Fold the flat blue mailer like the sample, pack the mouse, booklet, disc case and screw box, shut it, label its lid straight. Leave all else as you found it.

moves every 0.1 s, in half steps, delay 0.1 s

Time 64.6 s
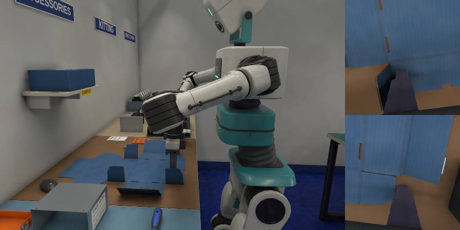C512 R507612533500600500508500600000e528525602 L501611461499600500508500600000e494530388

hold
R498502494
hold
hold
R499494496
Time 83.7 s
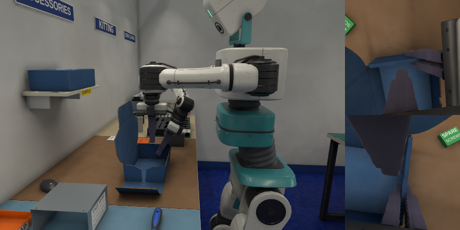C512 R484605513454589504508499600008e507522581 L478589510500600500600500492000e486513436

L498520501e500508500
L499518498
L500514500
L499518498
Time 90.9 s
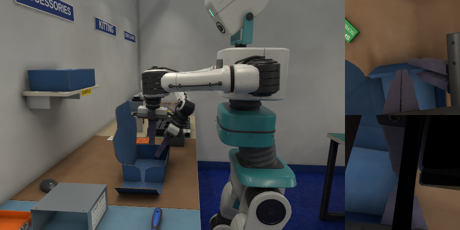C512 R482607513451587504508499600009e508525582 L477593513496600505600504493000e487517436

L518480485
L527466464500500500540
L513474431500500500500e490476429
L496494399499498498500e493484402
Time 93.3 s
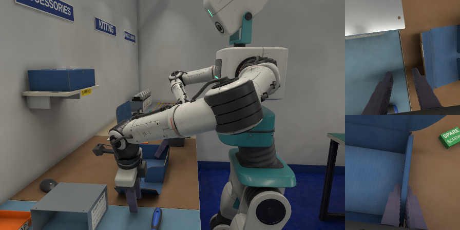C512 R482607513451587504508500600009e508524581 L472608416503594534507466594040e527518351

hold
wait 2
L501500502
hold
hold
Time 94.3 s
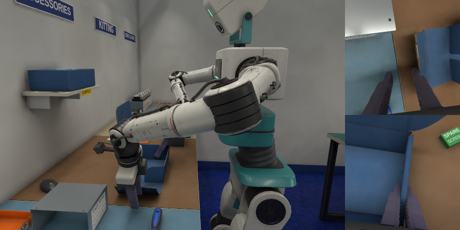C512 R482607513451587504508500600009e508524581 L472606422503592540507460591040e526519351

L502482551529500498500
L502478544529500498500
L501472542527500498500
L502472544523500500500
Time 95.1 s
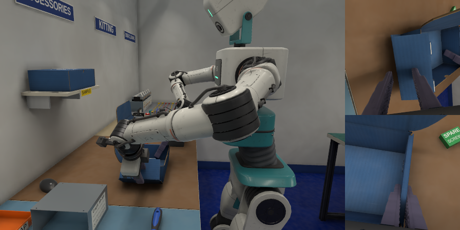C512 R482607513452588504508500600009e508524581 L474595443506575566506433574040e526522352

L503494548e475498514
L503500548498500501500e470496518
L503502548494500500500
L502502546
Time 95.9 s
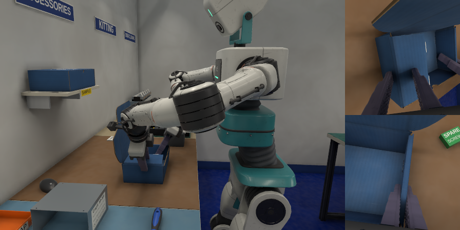C512 R482607513452588504508500600009e508524581 L475594460505584554507445584040e513521361

L499518498438500504490
L500520500438500504500e416466611
L500526500442500505497e428472615
L504530499465498520500
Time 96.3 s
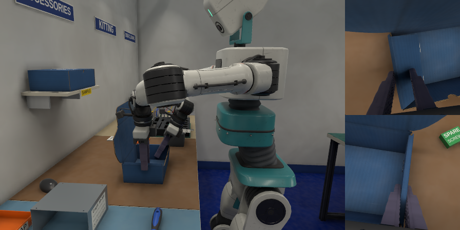C512 R482607513452588504508500600009e508524581 L475597460501599510508490599028e496513379

L510534498489498534500
L516530498502500540500
L519526499505502543500
L517518500505502541500
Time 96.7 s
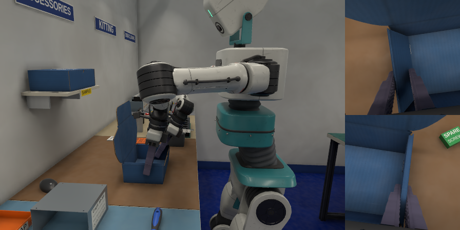C512 R482607513452588504508500600009e508524582 L477602459474597501508501600028e491512388

L517512500505500537472
L511508496504500522500
L507506491
L504506488
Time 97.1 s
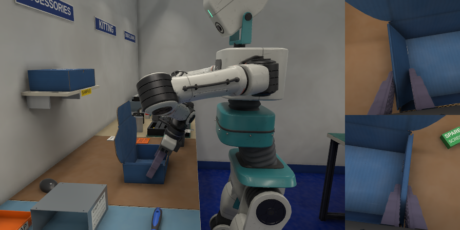C512 R482607513452588503507500600009e508524582 L479604459452588505508499600028e492518388

L503506486
hold
hold
hold
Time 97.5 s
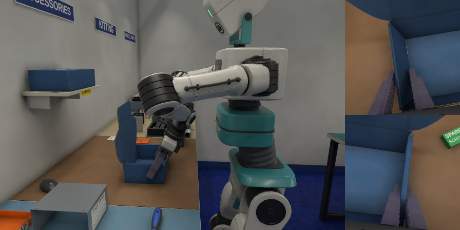C512 R482607513452588502506501600009e508524582 L479604458453588505508498600023e492518387

hold
hold
hold
hold
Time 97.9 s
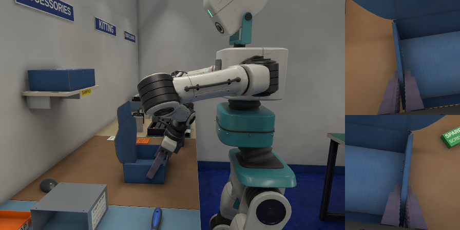C512 R482607513452588503507500600009e508524582 L479605457452588504507500600009e492518387

hold
hold
hold
R500508504503502501511
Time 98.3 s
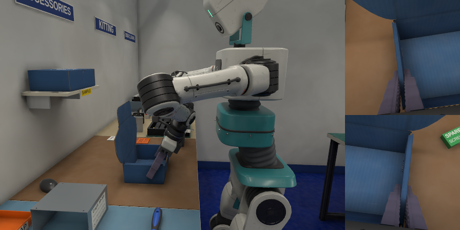C512 R482607513452588503507500600009e508524582 L479605457452588503507500600008e492518387

R500506504
R500504504
R500498506501504497500
R500470506499504479500
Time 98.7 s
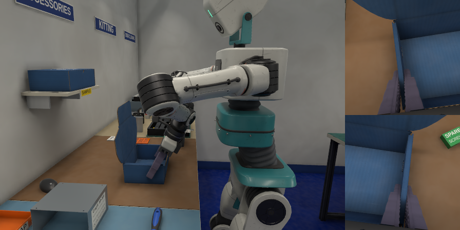C512 R483607513453588504507500600016e508524581 L479605457453588503507500600008e492518387

R501436502498502460500
R502418499498500454500
R499420492498494456480
R494448468501468470500e484462474 L500502500
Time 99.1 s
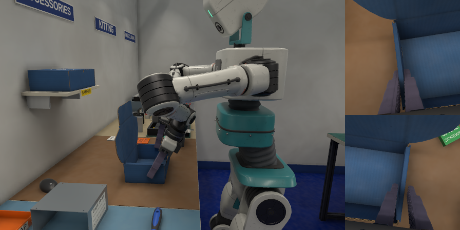C512 R483594514479598502508499600020e509513585 L480604457453588504508500600008e492518387

R490480440503442486500e469482452
R488496430504430494500e467494440 Le500496500
R488500428504426494500e468500437
R488498430504426494500e474500437
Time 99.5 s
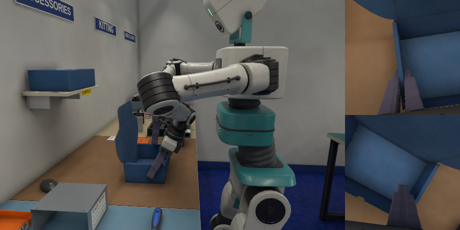C512 R480589501491600499465497593000e503508576 L480605457453588504508500600008e492518388

R487498430503428497500e476500436
R487498430503428497500e480502435
R486496428504426494500
R488498428504426494500
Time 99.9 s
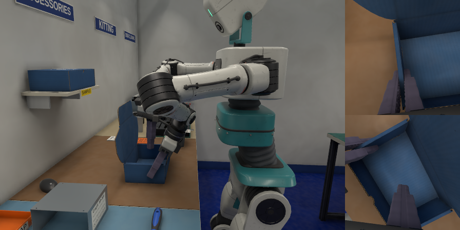C512 R477588483497600499416498554000e496508556 L480604457453588504508500600008e492518388

R490502429502430495500
R493504430503440497500
R492504428501454497500
R494506427500474500500
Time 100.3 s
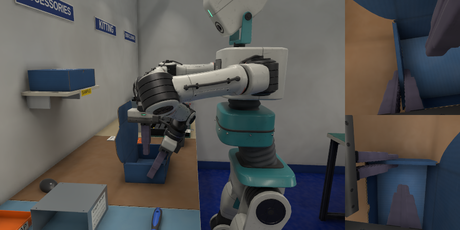C512 R475588467501600500401501512000e494511539 L480604457453588504508500600008e492518387

R494510434e505504430
R495514459
R498520488
R498520501
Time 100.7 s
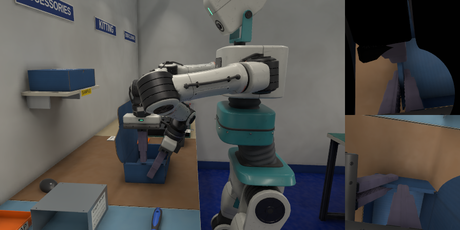C512 R474591458501600501400501508000e495512529 L480604457453588504508500600008e492517388

R498516501
R500516500
R500522500
hold
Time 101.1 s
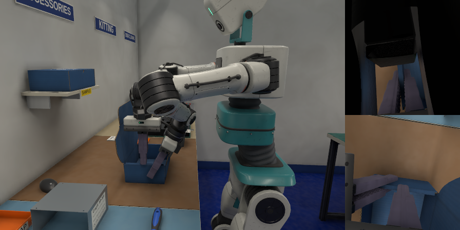C512 R474592458500600500400500508000e495513529 L480605457453588504508500600008e492518387

hold
R501528502 L500500500499500498504
R503536503 L500502500
R504542505 L498508501
R504546505 L498514501
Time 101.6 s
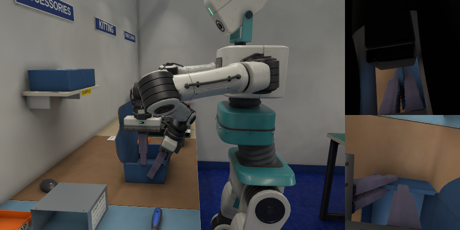C512 R474592458499600500400500508000e495514529 L480605457453588503508500600008e492518388

R504548505 L498522501
R503548503 L498526501501500497504
L498528501
L496530501
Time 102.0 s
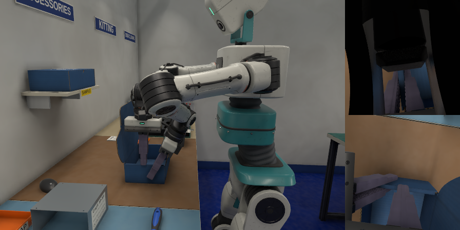C512 R474593458499600500400499508000e495514530 L480606457452588504508500600009e492518388

L496532501
L496532501
hold
hold
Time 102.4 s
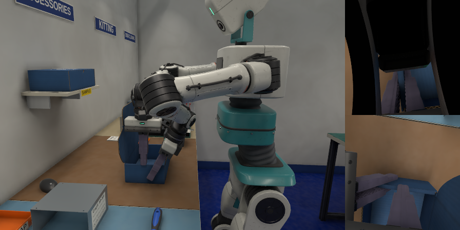C512 R474593458499600500400499508000e495514530 L479607457453588504508500600010e492519387

hold
R503522501
R503500503 L499522503499500498511
R515480511 L498512501
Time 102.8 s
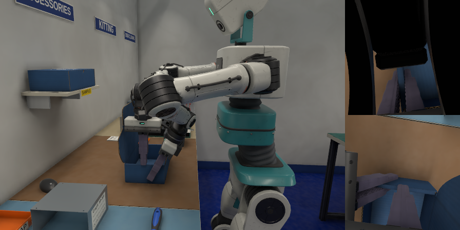C512 R474593458499600500400499508000e495514530 L479607457453588504508500600009e492520388

R528466530499500498510 L498502501
R520472571e493476573 L498500501
R509488608502500499518e499478605 L498494501500500496500
R504496625500506500500e509486621 L500466500499500479500e500454489
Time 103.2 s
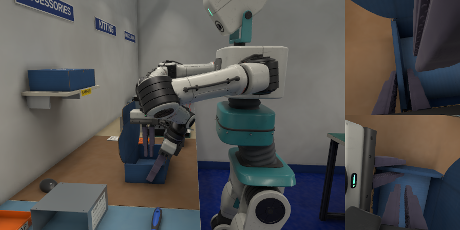C512 R478588469500600500400500508017e494511539 L479607457453588504508500600020e492520388

R505498626498514501509e520492627 L501436497497500463500e503424480
R505500626497528503500e533492628 L502420499496500456500e504450488
R503500627496540506509 L498424494499500458509e512442481
R503498627494544507500 L478450453500500472500
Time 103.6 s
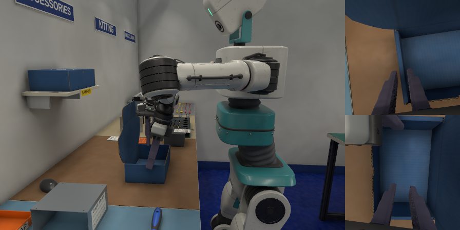C512 R480587497497600498403498524035e499508567 L480593457478598501508501600020e493509384

R504498625494544507509 L457478409501500491519
R502500623494544507500 L451494386501504504500
R495500622497544508509 L446494386502510512510
R474500617497544508500 L441494390502512516500
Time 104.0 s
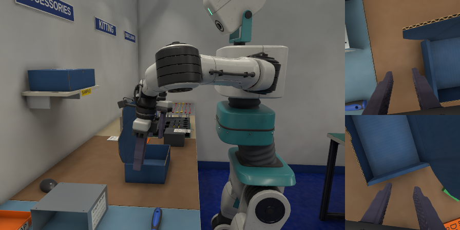C512 R480587525489599494417494555053e516508594 L470587438483599503510498599048e503503369

R447502608494546507508e561496550 L433494401502514516510e570504442
R423504595494546507500 L412498443503514518500e526498479
R411504587495544508509 L392502492503514518510
R406506585495544508500 L382504527503514518500
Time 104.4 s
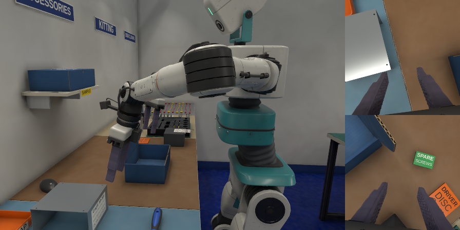C512 R468587548482598495441493581070e530508605 L452586422471595509521497598068e516504357

R406506585495544508509 L383504546504514518509
R407504582495544510500 L385504552505516519500
R406504580495544510509 L386506554503516520510e443514560
R406504580495544508500 L384506555505514519500e444512566
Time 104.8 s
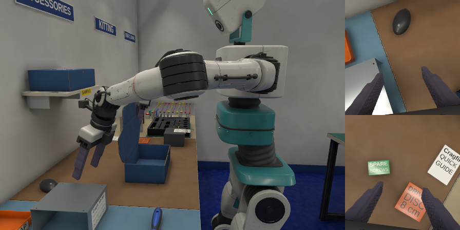C512 R445588569473596498476495597089e529510604 L424587432459590517534498594088e502507370

R406504580493544509509 L384504555505514519510
R405504583495544510500 L386504554505514519500
R413502576495542510500 L394504553504514518500
R446502544498526507500 L434504535502508512500
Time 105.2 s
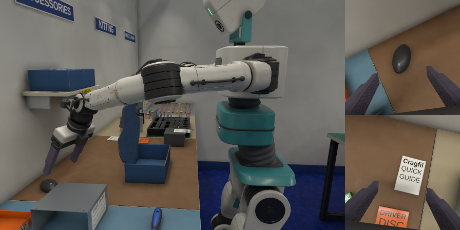C512 R425588588468595503510500600098e520513598 L399588443451583525544499590098e492513386

L478502517
R497498497
hold
hold
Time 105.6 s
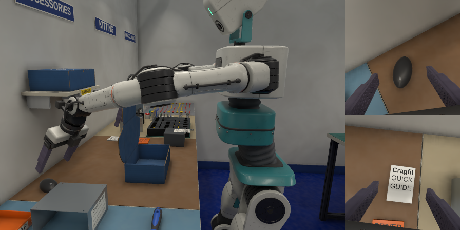C512 R423588589467594505513500599098e519514596 L396588445449582525545500589098e491514388

hold
hold
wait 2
L475536512
L449570519
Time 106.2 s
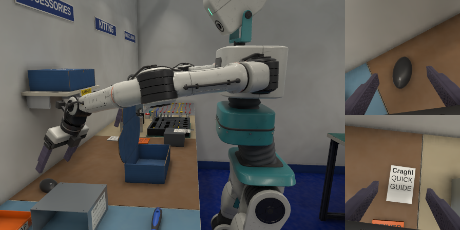C512 R423589589467594505513499599098e519514596 L396588445449582525545500590098e491514388

L454592520
L471592513501500502494
L487566505501500502500
L496534500
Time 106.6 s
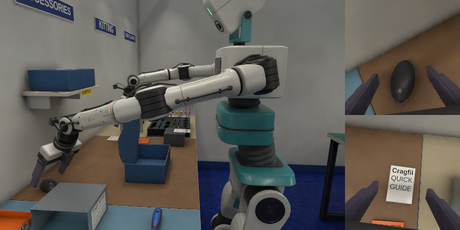C512 R423589589467594505513499599098e519514596 L387606449449582526545500589098e488528405

L500514500
hold
L501500502500500500494
hold
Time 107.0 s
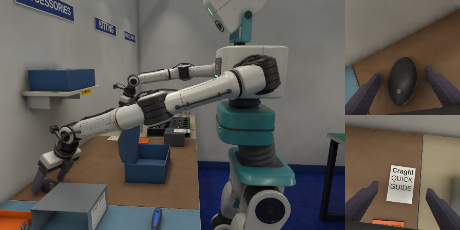C512 R423589589467594505513499599098e519514596 L387610449449582526545500589086e489531408

L500502500500500500494
hold
L500502500500500500494
hold
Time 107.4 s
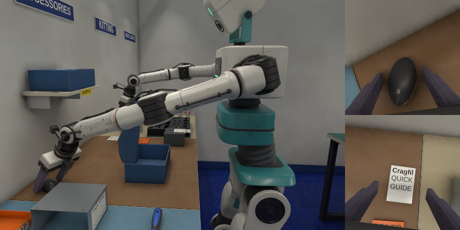C512 R423589589467594505513499599098e519514596 L387610449448582526545500589080e489531408

L500502500500500500494
hold
L500502500500500500494
hold
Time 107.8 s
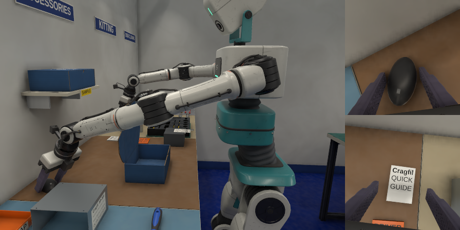C512 R423589589467594505513499599098e519514596 L387610449448582526545500589068e489531408

L500502500500500500494
hold
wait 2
L500502500499500498494
hold
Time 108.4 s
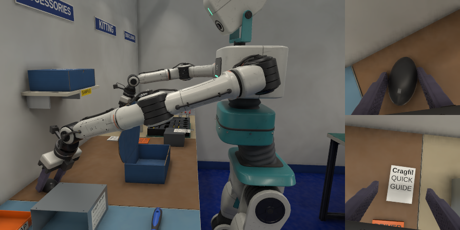C512 R423589589467594505513499599098e519514596 L387610449448582526545500589061e489531408

hold
L500486500
L500464500e497472480
L498424501e495448465
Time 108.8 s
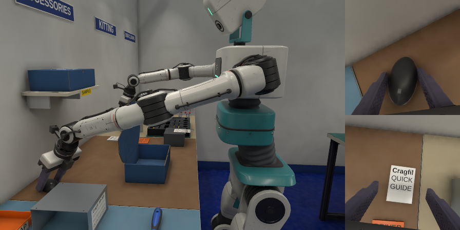C512 R423589589467594505513499599098e519514596 L387609449449582526545500590061e489530408

Re500492500 L504396499e498434454
L527396488e509432428
L556418473e528436404
L586456461502498499500e545448391
